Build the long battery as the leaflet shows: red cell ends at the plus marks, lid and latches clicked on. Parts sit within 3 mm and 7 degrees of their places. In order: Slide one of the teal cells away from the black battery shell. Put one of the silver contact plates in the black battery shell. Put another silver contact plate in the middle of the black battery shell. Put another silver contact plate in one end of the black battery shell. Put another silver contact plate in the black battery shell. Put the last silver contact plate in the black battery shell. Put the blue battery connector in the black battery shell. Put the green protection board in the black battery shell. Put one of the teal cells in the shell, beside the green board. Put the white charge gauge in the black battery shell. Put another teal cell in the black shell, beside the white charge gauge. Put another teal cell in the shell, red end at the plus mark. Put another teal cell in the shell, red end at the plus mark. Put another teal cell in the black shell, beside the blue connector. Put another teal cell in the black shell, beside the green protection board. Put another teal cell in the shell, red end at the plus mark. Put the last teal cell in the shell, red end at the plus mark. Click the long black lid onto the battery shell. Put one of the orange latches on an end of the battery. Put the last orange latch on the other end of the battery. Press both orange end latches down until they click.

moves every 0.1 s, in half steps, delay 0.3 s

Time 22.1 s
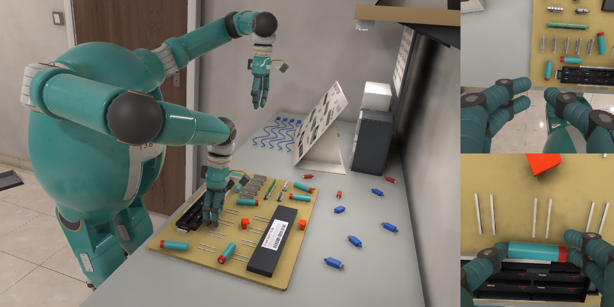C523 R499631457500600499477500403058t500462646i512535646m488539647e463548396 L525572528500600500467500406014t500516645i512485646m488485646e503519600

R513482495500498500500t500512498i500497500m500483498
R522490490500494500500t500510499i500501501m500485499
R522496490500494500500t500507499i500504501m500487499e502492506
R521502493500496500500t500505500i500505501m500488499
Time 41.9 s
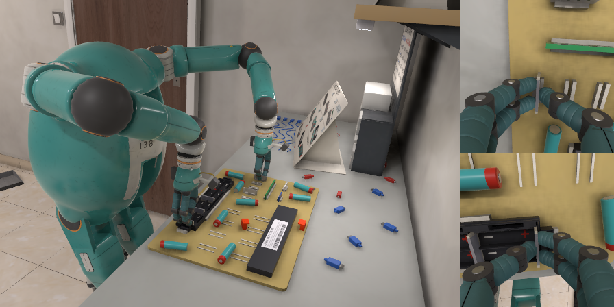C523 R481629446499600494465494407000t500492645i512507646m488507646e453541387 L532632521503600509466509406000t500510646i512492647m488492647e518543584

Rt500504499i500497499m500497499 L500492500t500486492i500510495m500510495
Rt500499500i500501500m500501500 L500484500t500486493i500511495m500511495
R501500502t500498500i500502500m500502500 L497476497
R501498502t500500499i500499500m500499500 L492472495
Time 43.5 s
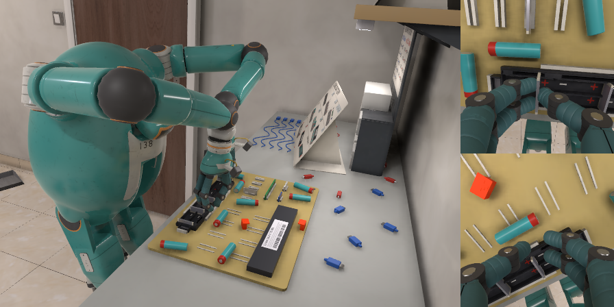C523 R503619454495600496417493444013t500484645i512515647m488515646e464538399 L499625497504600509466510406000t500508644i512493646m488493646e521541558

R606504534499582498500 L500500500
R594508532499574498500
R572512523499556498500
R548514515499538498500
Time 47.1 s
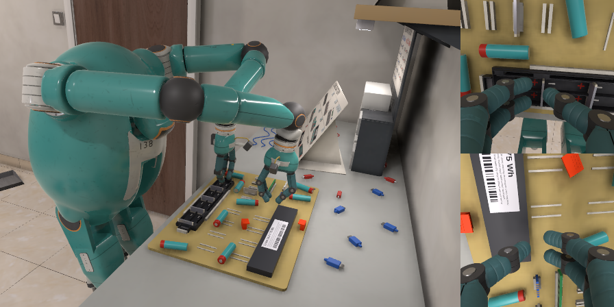C523 R538620466493600503406493534013t500484645i512515647m488515646e479547426 L505622495502600508466509406012t500515645i512486646m488486646e521540560

L547518502
L526514501
L511506500
hold
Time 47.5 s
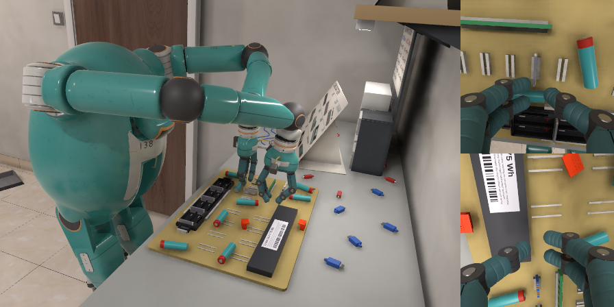C523 R538620466493600503406493534013t500484645i512515647m488515646e479547426 L521625495503600509466509406014t500516645i512485646m488485646e521542561

hold
hold
L497510499
L497518499
L500522500
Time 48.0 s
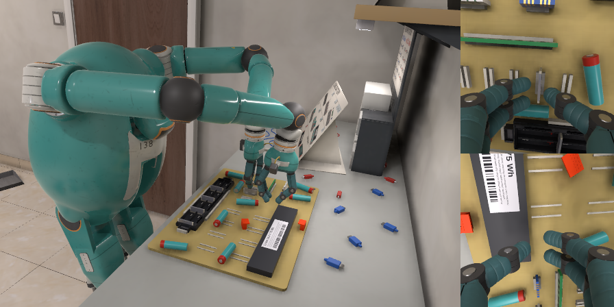C523 R538620466493600503406493534013t500484645i512515647m488515646e479547426 L523626495503600509466510406014t500516645i512485646m488485646e521543561

L500520500t500496500i500503500m500504500
L500516500i500504500
L500510500t500496500i500504500m500504500
Lt500496500i500504500m500505500
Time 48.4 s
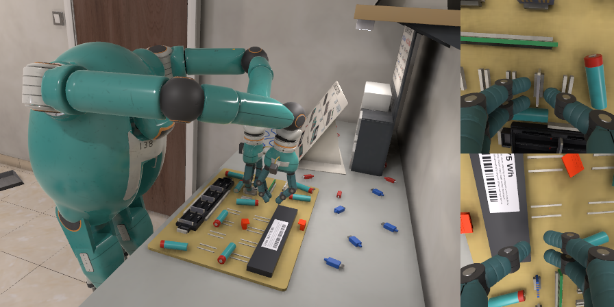C523 R538620466493600503406493534013t500484645i512515647m488515646e479547426 L523630495503600509466510407014t500516645i512485646m488485646e522546561

L500502500t500496500i500504500
Lt500496500i500504500m500505500
L500500500t500496500i500505500m500505500
L500494500t500499500i500501500m500501500
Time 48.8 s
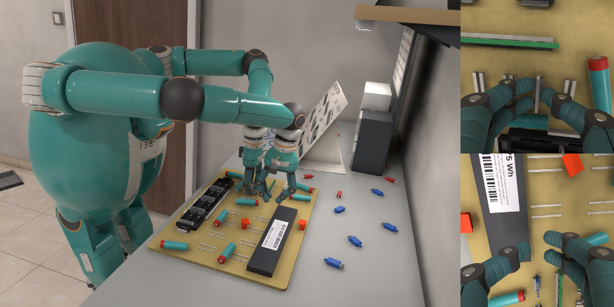C523 R538620466493600503406493534013t500484645i512515647m488515646e479547426 L523632495503600509466510406003t500510645i512490646m488490646e522546561

L500486500t500494497i500504498m500504498
L496476501t500487493i500509495m500509495
R501500504 L491470505t500484491i500512494m500512494
R509496526t500503499i500497499m500497499 L477472519i500511495e496474518
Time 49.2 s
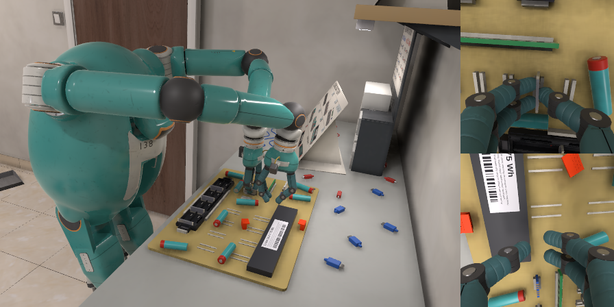C523 R538620466493600503406493534013t500484645i512515647m488515646e479547426 L523631495503600509466510406000t500509646i512492647m488492647e522546561

R519494553t500499500i500499500m500501500 L459480534t500485493i500511495e494474530
R528500573t500502499i500498499m500498499 L442492546
R535512585t500499501i500501501m500501501 L430502555
R533520580499500498500 L432508554
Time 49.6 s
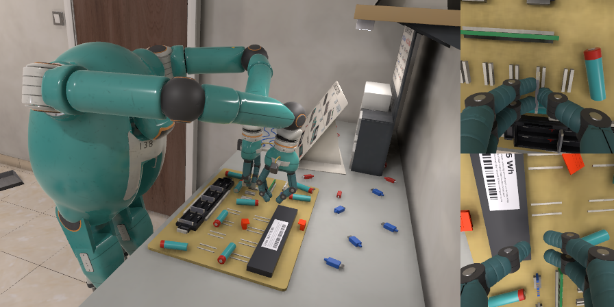C523 R539620470493600503406493534011t500485645i512514646m488514646e480548432 L519625498503600509466510406000t500507645i512493646m488493646e521541565

R525520559 L448512540
R515518537 L466514525
R506512517 L484508510
hold
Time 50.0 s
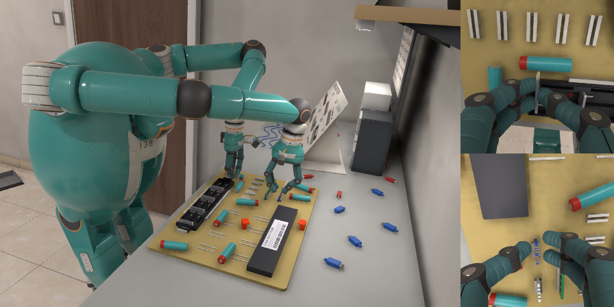C523 R545622487493600503406493534013t500484645i512515647m488515647e481555458 L506625509504600508466509406000t500507645i512493646m488493646e520540573

hold
hold
R499510498t500502499i500497499m500498499 L500504500501502502500
R497518499t500505498i500495498m500495498 L502506499503504501500
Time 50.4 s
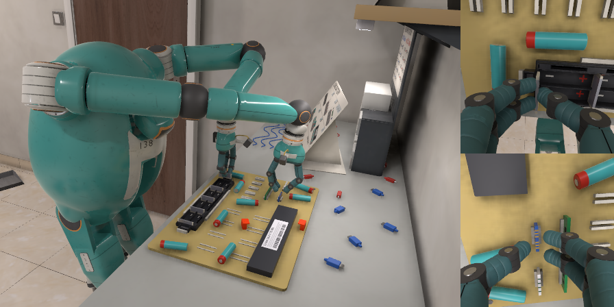C523 R546624490494600502406493534013t500484646i512515647m488515647e480558464 L502627511503600509466509406000t500507645i512493646m488493646e520541573

R499522498502500499500t500502499i500498499m500498499 L502508499
R501520497t500504499i500497499m500497499 L502506499
R500516500t500502501i500497501m500497501 L500508500
R499510503 L498510501
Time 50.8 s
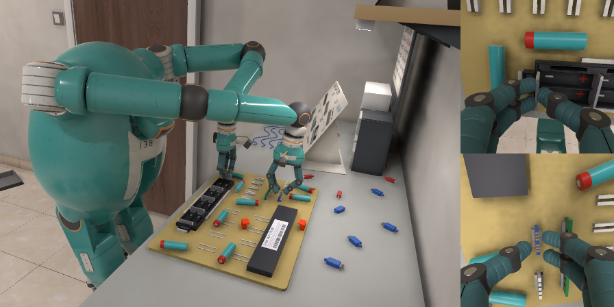C523 R546627490494600502406493534007t500487644i512512646m488512646e480559463 L503628511503599510464510407000t500507645i512493646m488493646e520541572

R500504500t500502501i500497501m500497501 L498510501
Rt500504501i500495500m500495500 L500508500
Rt500499500i500499500m500497500
Rt500505497i500495497m500495497
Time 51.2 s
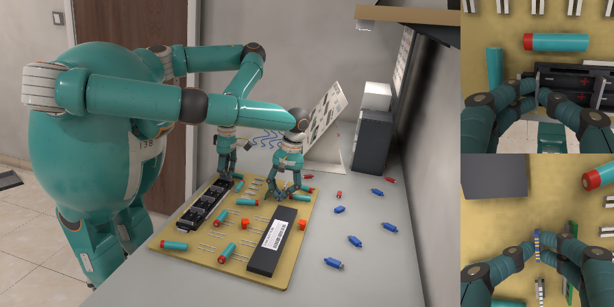C523 R546630490494600503406493534003t500489645i512509647m488510647e479561464 L503629511503599510464510407000t500507645i512493646m488493646e520543572

Rt500511494i500490495m500491495
Rt500516492i500488494m500489494
Lt500489495i500509497m500509496
R502492499 Lt500496499i500503499m500503499
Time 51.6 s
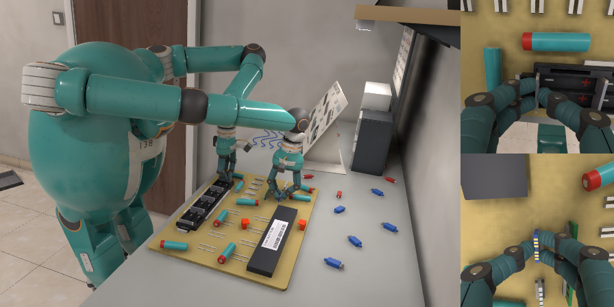C523 R546630489494600503406493534001t500490645i512508646m488507646e479561464 L503630511503599510464510407000t500507645i512493646m488493646e520543572

R500484500 L499500498t500501500i500499500m500499500
R497476497 Lt500502500i500498500m500498500
R493474492 L499500498t500500499i500501499m500501499
R479474484 L500492500t500501500i500500499m500500499
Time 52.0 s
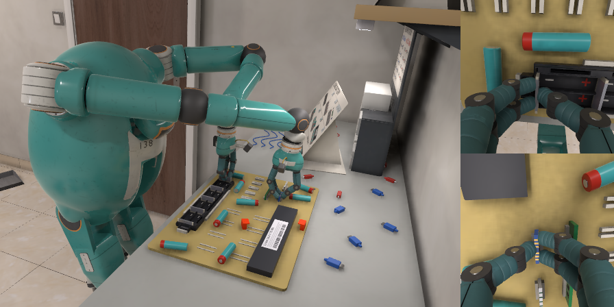C523 R546629490494600503406493534000t500491644i512507646m488507646e480559462 L503630511503599510464510407000t500508645i512492647m488492647e520543572

R464478477 L500484500t500505500i500496500m500495500
R449484465 L502478499t500507500i500494500m500494500
R436490457 L506476498t500505500i500496500
R427490452499500503500 L509474497500494500500t500503500i500497500
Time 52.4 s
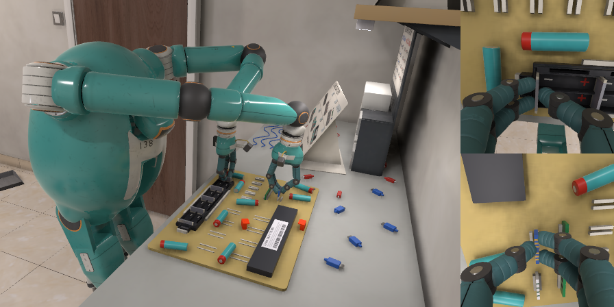C523 R543623487495600503406494534000t500491644i512507646m488507646e482552447 L503629511503599510464510407002t500510645i512490646m488491646e520542572

R417492447 L519476495498476501500e497480503
R409494443 L533482492498454501500
R407498438 L553486487500432500500
R407498438 L567490485500418500500
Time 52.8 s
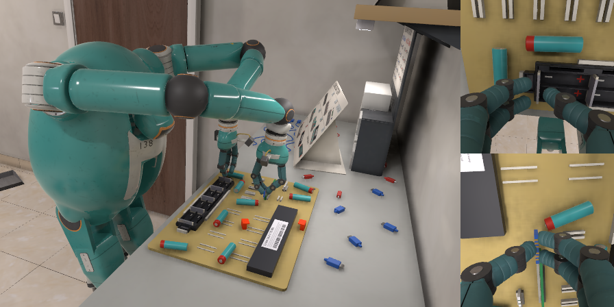C523 R529621478495600502406494534000t500491644i512507646m488507646e478544424 L504624510503599510468510406013t500516645i512485646m488485646e519538573

R408504440e450474420 L573496484500412500500
R409506441 L575500484500410500500
R415508446 L574504482499412498500
R425512451501498502500 L572510482499414498500
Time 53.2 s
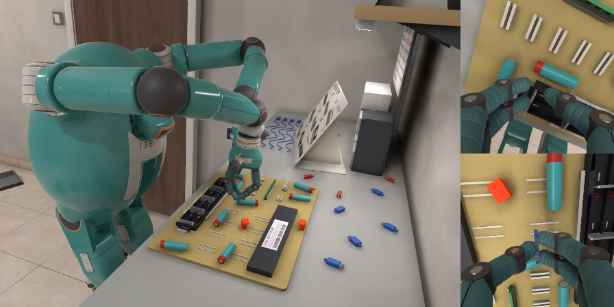C523 R510620465495600503406494534000t500491644i512507646m488507646e468538404 L516621508498600509520509402014t500516645i512485646m488485646e519539573

R445514465 L567514484502418499500e503510478
R466514476 L559516487502428499500e503508478
R483508489 L545516490499446498500
L528520496500466500500
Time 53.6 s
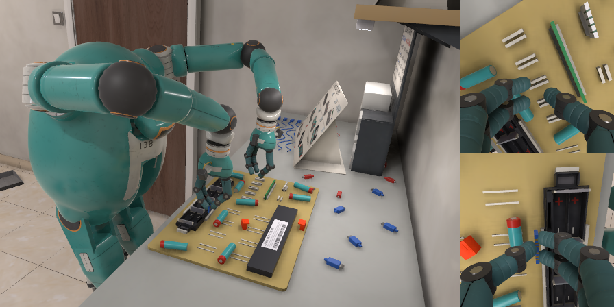C523 R493623453495600503406494533000t500491644i512507646m488507646e458536392 L531622504493600506575509435014t500516645i512485646m488485646e520541569

L514508497499484498500
L504502499
hold
hold
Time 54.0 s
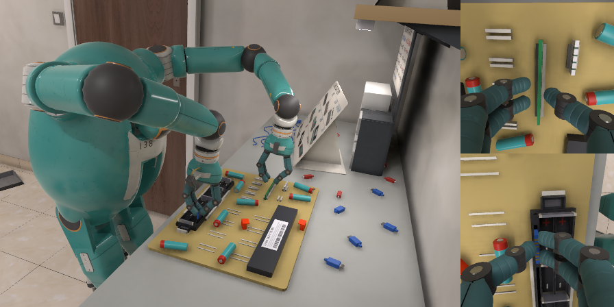C523 R489624451494600503406494533000t500491644i512507646m488507646e456536391 L540626502492600504593509466014t500516645i512485646m488485646e521543567

R500504500503500501500 L495502498
R498508501504500501500 L490504495
R497510499 L492510496
R499512498 L497516499
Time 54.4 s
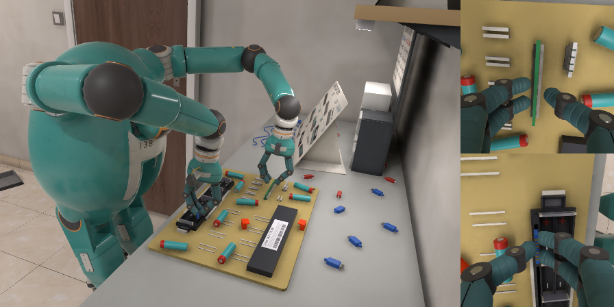C523 R489624451494600503406494533000t500491644i512507646m488507646e456537391 L540626502492600504594508466014t500516645i512485646m488485646e521543567

R500514500 L500520500
R501512502 L500522500t500496500i500504500m500504500
R500510500 L500516500
R500510500 L500510500t500496500i500504500m500504500
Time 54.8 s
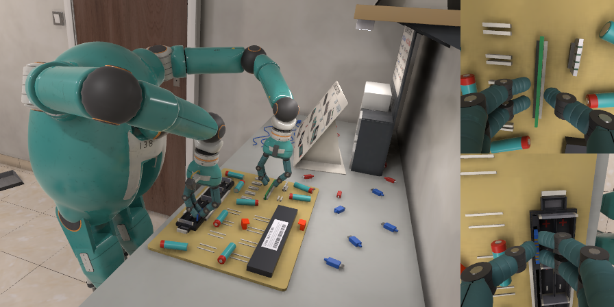C523 R489627451494600504406493533000t500491644i512507646m488507646e456538390 L539628501493600504594508466014t500516645i512485646m488485646e521545566

Lt500496500i500504500m500505500
L500502500t500496500i500504500
Lt500496500i500505500m500505500
Lt500501500i500505500m500500499
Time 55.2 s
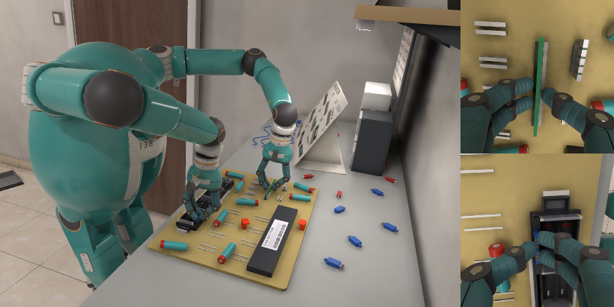C523 R489629451494600504406493533000t500491644i512507646m488507646e457540390 L539632501492600504594508466006t500512645i512489646m488489646e521546566

Lt500497499i500502499m500503499
Lt500490495i500505497m500507497
Rt500510495i500491496m500492496 L500500500t500484492i500509495m500511495
Rt500503499i500497499m500497499 L500492500t500484492i500511495m500512495
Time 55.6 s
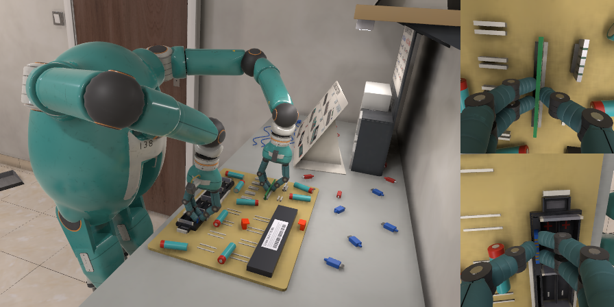C523 R489629451494600504406493533000t500491644i512507646m488507646e457539390 L539632501493600504594508466002t500511646i512492647m488491647e521546566

Rt500499500i500501500m500501500 L500484500
Rt500498500i500502500m500502500 L497474499
R500498500t500497500i500503500m500503500 L490470495
R500492500t500497500i500503500m500503500 L474470486
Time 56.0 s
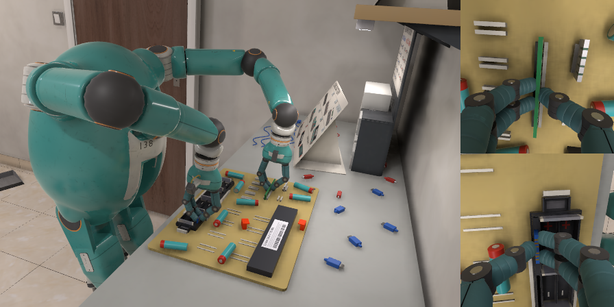C523 R489629451494600504406493533000t500491645i512508646m488508646e457539390 L539631501493600504594508466000t500508645i512492646m488493646e521546566

R500486500i500503500m500503500 L454476474
R501480497i500503500 L429480457
R504474492t500496500i500505500m500505500 L408486444
R513472476502498506500t500493500i500507500m500507500 L397492437
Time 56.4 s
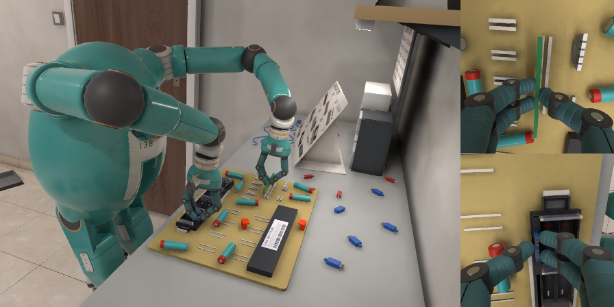C523 R489628451494600504406493533007t500487645i512511647m488511646e456539390 L535625499493600504594508466000t500508645i512492646m488493646e521542565

R521472458502498512500 L397500439e498490437
R522482456503498514500 L405508443
R519494463502498510500 L413512448
R512500479500498506500 L433514460
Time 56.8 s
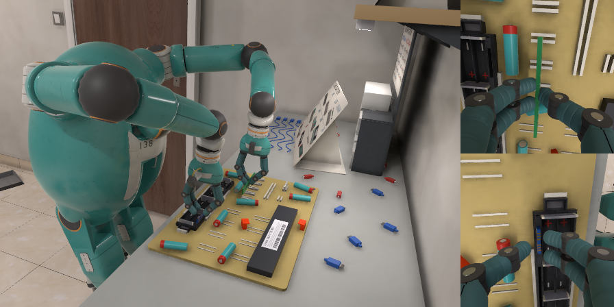C523 R491622448491600505406490532018t500482645i512517647m488517646e454536388 L515622487493600504594508466000t500508645i512492646m488493646e521540555

L455516476
L479512488
hold
Rt500500501
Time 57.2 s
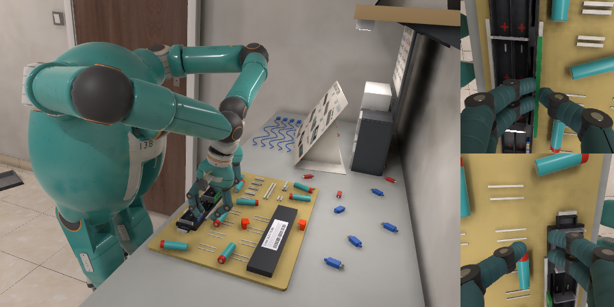C523 R494620441485599506406483531022t500480645i512519647m488519646e453537388 L498625477493600504594508466000t500508645i512492646m488493646e520541543

hold
hold
L503504501499502504500
L503508501499502509500
R500500500 L502510499
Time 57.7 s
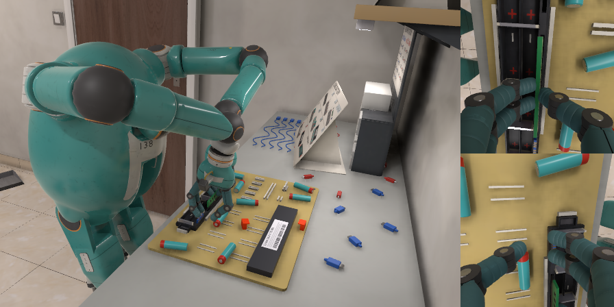C523 R494621441485599506406484531022t500480646i512519647m488519646e453537388 L497626476493600504594508466000t500508645i512492646m488493646e519541543

L500512500501500502500
L500512500
L500512500
L500512500
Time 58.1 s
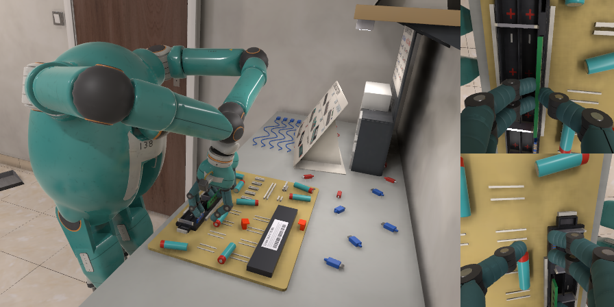C523 R494621441485599506406484531022t500480646i512519647m488519646e453537388 L497627477489599504593511465000t500508645i512492646m488493646e520544543

L500510500
L500506500
hold
hold
